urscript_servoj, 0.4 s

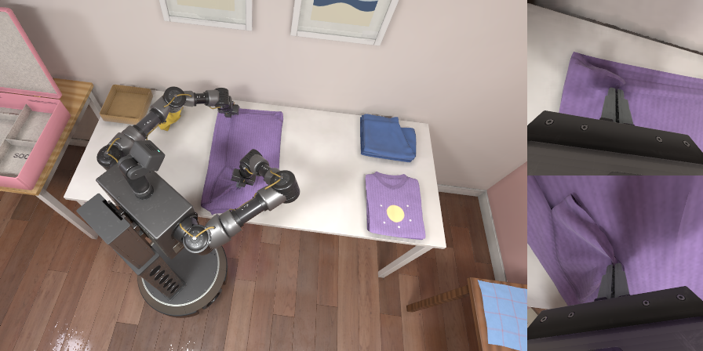R joints 104 21 -116 112 -53 12 -33, 443 -98 832, -14 22 -97, 54 -80 -26, 2. L joints 96 11 -121 53 -60 -2 -10, 755 254 829, 40 19 -90, 54 -84 6, 2. Torso joints 644. Base. Camera -96 -660 2344, 38 29 -88, 66 -75 4
servoj([1.8072, 0.3721, -2.0291, 1.9608, -0.9231, 0.2120, -0.5835]) # right
rq_move(250) # right
servoj([1.6742, 0.1973, -2.1150, 0.9226, -1.0469, -0.0419, -0.1806]) # left
rq_move(250) # left
set_torso([0.644])
set_base([0.000, 0.000, 0.0000])

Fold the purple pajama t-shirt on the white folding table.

servoj([1.8032, 0.4171, -2.0351, 1.9090, -0.9126, 0.2805, -0.6630]) # right
rq_move(253) # right
servoj([1.6682, 0.1715, -2.1185, 0.8707, -1.0495, -0.0124, -0.1987]) # left
rq_move(255) # left
set_base([0.000, 0.000, 0.0002])
